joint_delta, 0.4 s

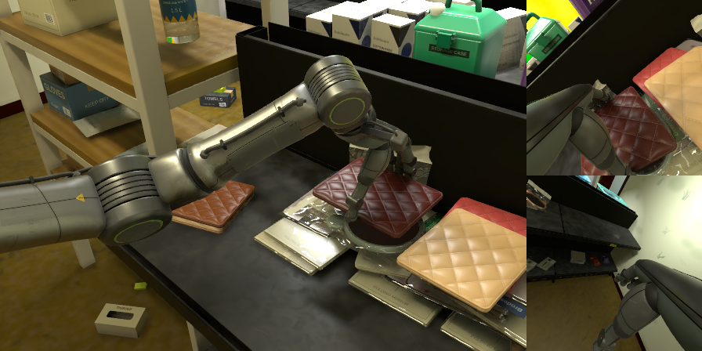R joints 48 72 116 74 -108 38, 568 -451 339, 0 0 -100, 100 0 0, 114, tips 18 -13 147, 25 124 148, 5 125 149, -15 125 145, -33 123 122. L joints 48 48 62 18 -89 34, 764 669 111, -5 -1 -100, -68 -73 4, 114, tips 19 23 142, 26 -134 143, 5 -131 146, -15 -132 141, -34 -122 123. Torso joints 782. Camera 631 -45 629, -7 83 -55, 100 4 -7

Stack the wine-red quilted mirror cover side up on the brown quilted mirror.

R500501501501501501500 L402567640574448576500t495487503i499514505m500509502r500507502
